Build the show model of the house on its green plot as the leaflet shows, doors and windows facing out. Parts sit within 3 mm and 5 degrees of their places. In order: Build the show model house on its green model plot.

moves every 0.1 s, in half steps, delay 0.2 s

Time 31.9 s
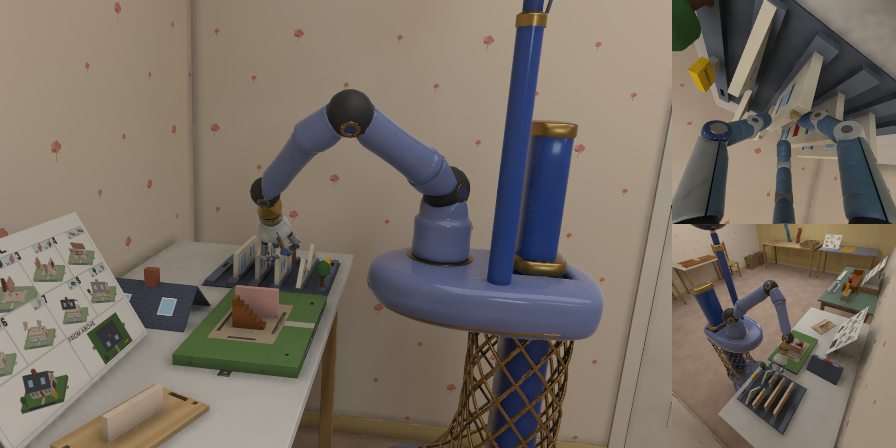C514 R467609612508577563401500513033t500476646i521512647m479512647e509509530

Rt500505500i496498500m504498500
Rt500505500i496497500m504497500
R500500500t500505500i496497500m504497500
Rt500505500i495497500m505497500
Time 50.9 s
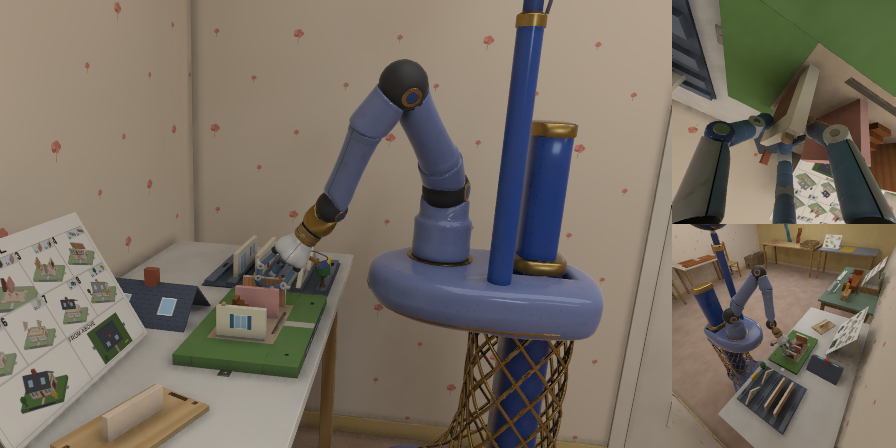C514 R464610557439579509486501401025t500474646i515509645m485509645e535492520

R500474502t500496500i506503501m494504501
R501450504502498500500t500498500
R500428508504498499500i505502501
R499416518511494499500m498501500
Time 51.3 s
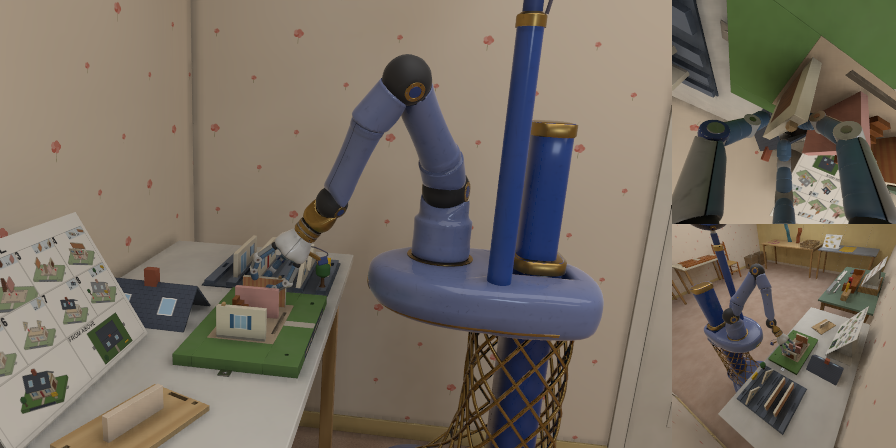C514 R464604557439579509486501401039t500470646i523513646m477514646e539487524

R495414534521486497500
R495428544528482495500
R494450548531480493500
R491468549533480492500
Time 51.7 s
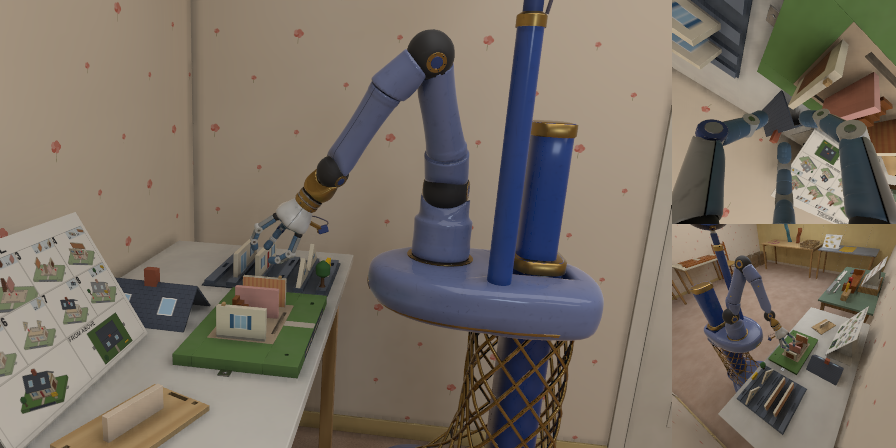C514 R464587564440579514496515401042t500471647i525514647m475515646e551475538

R491480551534480490500
R493488552530480487500
R493494552528480487500
R493498550529480485500
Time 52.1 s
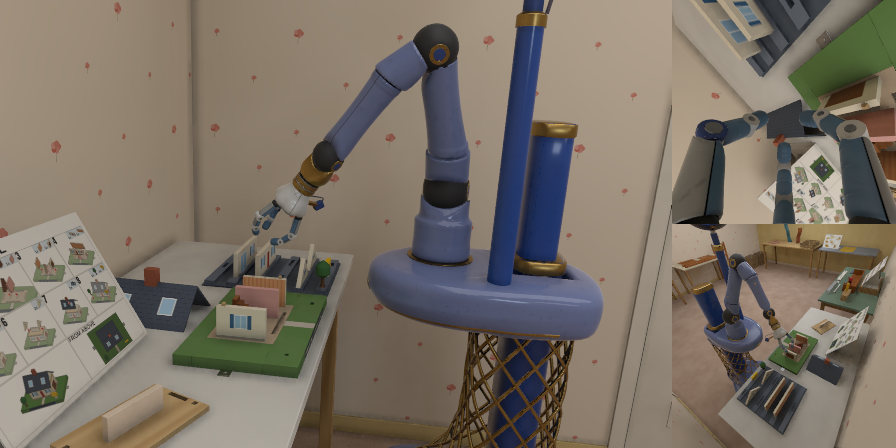C514 R463582575444579524513537408042t500471647i525514647m475515646e551473544

R493502550529480483500
R493504550527480482500
R493506550525480482500
R494510548524482479500
